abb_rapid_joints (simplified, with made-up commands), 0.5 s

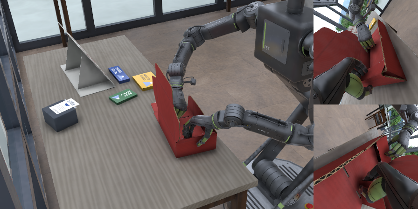R joints 58 41 -76 94 76 -41 -59, 524 -94 19, 49 1 -87, -9 100 -4, 0, tips 19 31 121, 21 45 124, 5 39 121, -12 47 122, -28 88 110. L joints 32 35 -31 100 68 -58 -51, 525 123 69, 41 -12 -91, -22 95 -22, 38, tips 15 -21 124, 21 -75 125, 4 -73 124, -13 -70 122, -27 -72 109. Torso joints 388. Base. Camera 1037 1166 975, -28 -80 -54, -93 37 -7
T_ROB_R: MoveAbsJ [58.4,41.0,-76.3,93.9,76.2,-40.9,-59.3], v10, fine, tool0;
T_ROB_R: g_MoveTo 0.0;
T_ROB_R: Set_thumb [19.1,30.9,121.3];
T_ROB_R: Set_index [20.8,44.8,123.6];
T_ROB_R: Set_middle [5.1,38.5,120.8];
T_ROB_R: Set_ring [-12.1,47.2,121.8];
T_ROB_R: Set_little [-27.8,88.0,109.6];
T_ROB_L: MoveAbsJ [31.6,34.9,-31.3,100.0,67.5,-58.4,-51.2], v10, fine, tool0;
T_ROB_L: g_MoveTo 38.2;
T_ROB_L: Set_thumb [14.9,-21.1,123.5];
T_ROB_L: Set_index [20.8,-75.4,125.1];
T_ROB_L: Set_middle [3.5,-73.0,124.2];
T_ROB_L: Set_ring [-12.5,-69.7,121.7];
T_ROB_L: Set_little [-27.3,-71.5,109.3];
Set_torso [387.9];
Set_base [0.0,0.0,0.0];

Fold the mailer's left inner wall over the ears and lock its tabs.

T_ROB_R: MoveAbsJ [57.2,40.2,-76.9,91.9,77.5,-40.2,-61.6], v30, fine, tool0;
T_ROB_R: Set_thumb [18.8,56.1,111.7];
T_ROB_R: Set_index [18.2,28.4,114.7];
T_ROB_R: Set_middle [5.4,36.9,120.4];
T_ROB_R: Set_ring [-12.1,48.1,121.8];
T_ROB_R: Set_little [-27.7,88.7,109.7];
T_ROB_L: MoveAbsJ [38.4,33.1,-36.3,86.2,81.2,-68.6,-76.0], v150, fine, tool0;
T_ROB_L: g_MoveTo 28.9;
T_ROB_L: Set_thumb [15.1,-21.4,123.5];
T_ROB_L: Set_index [21.1,-75.9,125.3];
T_ROB_L: Set_middle [4.4,-69.2,124.7];
T_ROB_L: Set_ring [-12.5,-69.6,121.7];
T_ROB_L: Set_little [-27.2,-71.4,109.3];
Set_torso [387.1];
